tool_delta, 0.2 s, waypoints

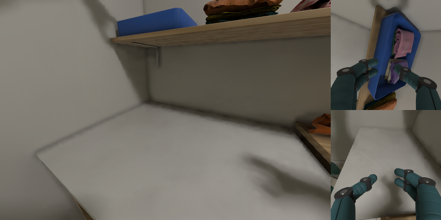R 355 90 120, -65 58 49, 53 -13 84, 36, tips 0 -27 145, 12 26 147, -12 25 147. L -134 -256 552, 17 77 61, 21 -63 74, 33, tips 0 26 145, 12 -24 146, -12 -24 147. Base. Head 26 24. Camera 1073, 0 41 91, 100 0 0

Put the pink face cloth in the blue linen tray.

R500500500501499500501t500500500i500500500m500500500 L500500501500500500501t500500500i500500500m500500500 B500500500
